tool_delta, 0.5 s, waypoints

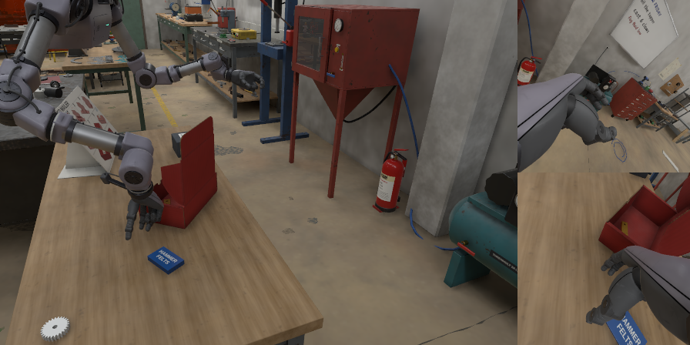R -337 610 830, -21 92 -32, 15 36 92, 81, tips 15 -1 124, 25 95 126, 5 95 125, -11 40 66, -27 38 59. L -12 370 1567, 39 26 -88, -91 -1 -41, 44, tips 15 -17 124, 23 -76 125, 5 -76 125, -11 -40 66, -27 -38 60. Base. Camera 1447, 1 45 89, 100 -1 0

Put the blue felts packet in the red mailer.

R399447486453493556501t500501500i500500500m500499500r500500500l500500499 L500500500500500500501t500500500i500500500m500500500r500500500l500500499 B500500500
